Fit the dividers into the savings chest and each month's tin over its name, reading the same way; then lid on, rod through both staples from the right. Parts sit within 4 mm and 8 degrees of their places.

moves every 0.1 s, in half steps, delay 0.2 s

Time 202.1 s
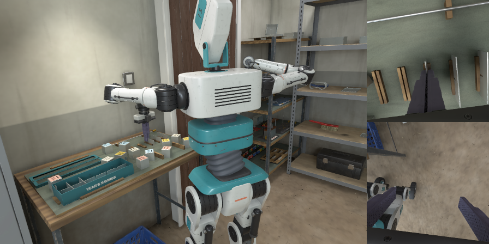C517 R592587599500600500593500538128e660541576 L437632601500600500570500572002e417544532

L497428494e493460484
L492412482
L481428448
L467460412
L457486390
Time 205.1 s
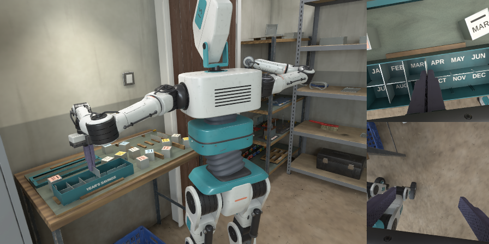C517 R592587599500600500592500538128e660541576 L395622489500600500570500572002e437555428

L500508500
hold
hold
L500512500
L500526500
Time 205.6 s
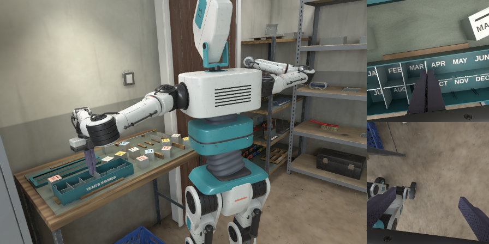C517 R592587599500600500593500538128e660541576 L395625490500600500570500572002e437555428

L500532500
L500528500
L500516500
hold
hold
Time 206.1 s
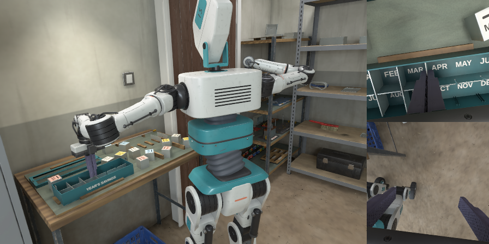C517 R592587599500600500593500538128e660541576 L395631490500600500570500572002e437555428

L500502500500500500512
hold
hold
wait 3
L500490500
L500472500e504504498
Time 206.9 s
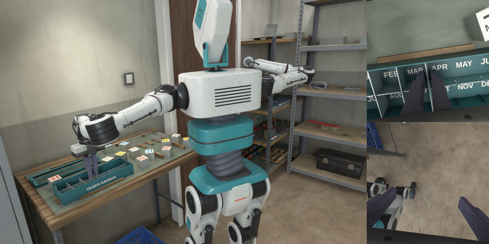C517 R592587599500600500593500538128e660541576 L395631490500600500570500572014e437555428

L505452507e500502500
L509432521e488496509
L521438549500500500503e470492524
L537468585e451494541
L546490609
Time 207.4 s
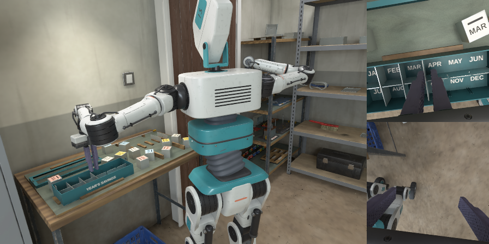C517 R592587599500600500593500538128e660541576 L397618495500600500570500572014e434554430

L550500618
L553502620
L553500620
L553500620
L552500622
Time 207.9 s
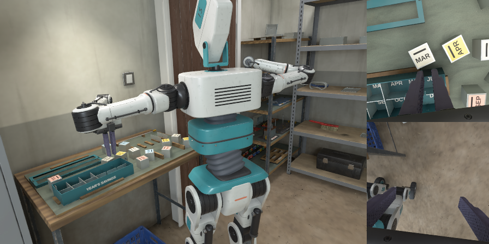C517 R592587599500600500593500538128e660540576 L411617527499600499570501572017e415548452

L552500622
L551500621
L553500620
L552500622e502478634
L551500621e515476631
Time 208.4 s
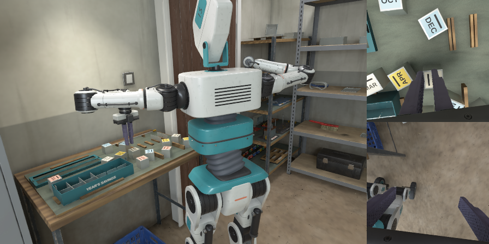C517 R592587599500600500593500538128e660540576 L427617563500600499570501572017e405540489

L551500621
L552498622
L552500622
L549500616
L545504604
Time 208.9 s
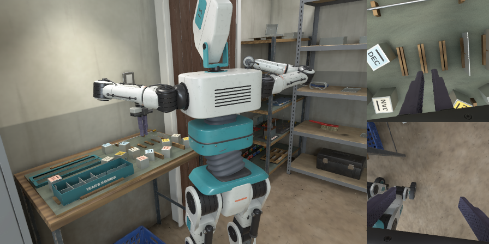C517 R592587599500600500593500538128e660541576 L439617594500600499570501572017e413537525

L533512579e550504570
L516524544e529506537
L503524518e508512509
hold
hold
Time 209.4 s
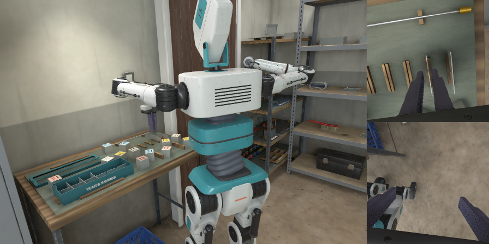C517 R592587599500600500593500538128e660541576 L447622611500600499570501572017e424540541

hold
hold
hold
L500520500
L500540500
L498548499
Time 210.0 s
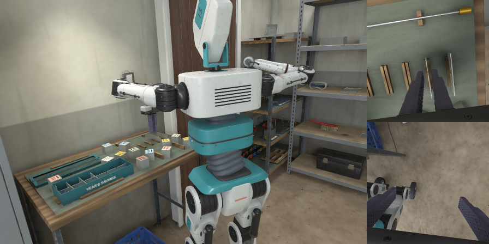C517 R592587599500600500593500538128e660541576 L447622611500600500570500572017e424541541

L497544501
L500528500
hold
hold
L500498500500500500483
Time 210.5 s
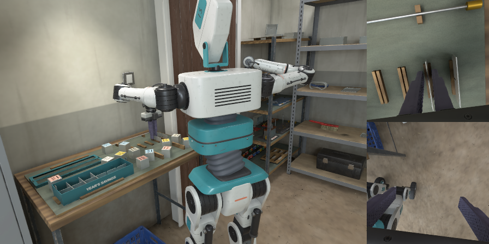C517 R592587599500600500593500538128e660541576 L447632611500600500570500572017e425546542

hold
L500500500
hold
hold
hold
hold
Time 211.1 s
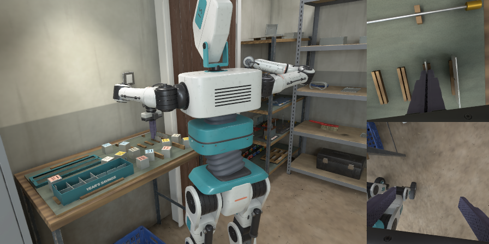C517 R592587599500600500593500538128e660541576 L447632611500600500570500572002e425545542

hold
L500482500
L498458499
L497428494e491460488
L493410480e483450477
L480428447e462462446
L466460414e445478418
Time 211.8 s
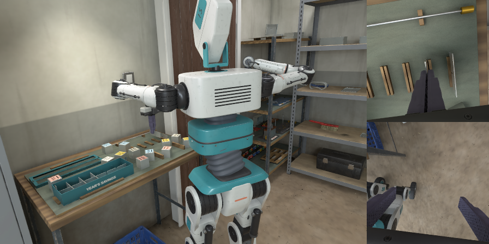C517 R592587599500600500593500538128e660541576 L446618609500600500570500572002e422538539

L455486389e442490400
L452496378e445500386
L453500377e453508377
L452502374e465510372
L451502373
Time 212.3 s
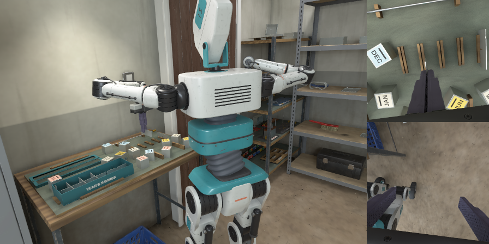C517 R592587599500600500593500538128e660541576 L435612580500600501570499572002e408536510

L452502374
L451500376
L451500376
L450500375
L451500373
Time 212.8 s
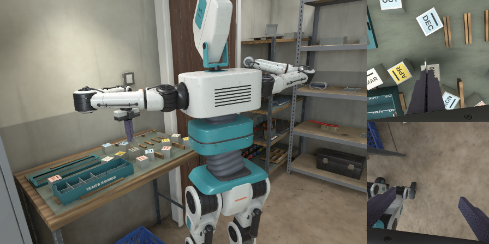C517 R592587599500600500593500538128e660541576 L422612546500600501570499572002e407543472

L451500373
L450502375e571546391
L452502378
L456502387
L466502414
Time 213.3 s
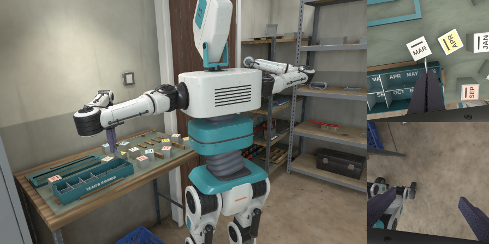C517 R592587599500600500593500538128e660540576 L409612512500600501570499572002e425554439

L480502447
L489500475
hold
L498500499
hold
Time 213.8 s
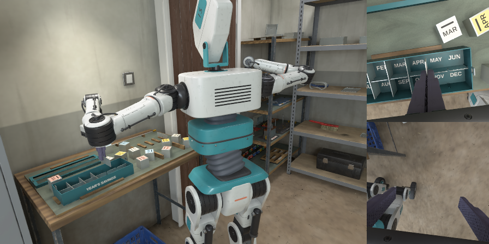C517 R592587599500600500593500538128e660541576 L404612499500600500570500572002e434556431

L500504500
L500524500
L500542500e503504499
L500546500e503506499
L499540502e503506499
L500530500
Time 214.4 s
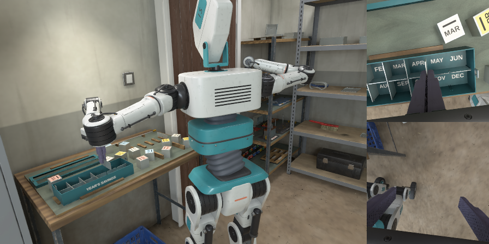C517 R592587599500600500592500538128e660541576 L404619499500600500570500572002e434556430

L500518500
L501508498
hold
L500500500
hold
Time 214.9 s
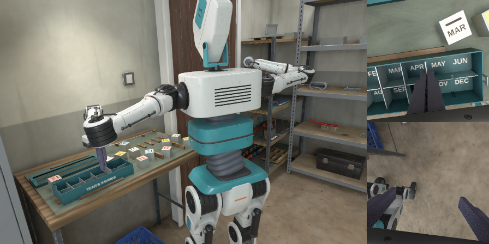C517 R592587599500600500592500538128e660541576 L404625499500600500570500572002e434557430

L500502500
L500512500
L500524500
L500530500
L499528502
L500518500
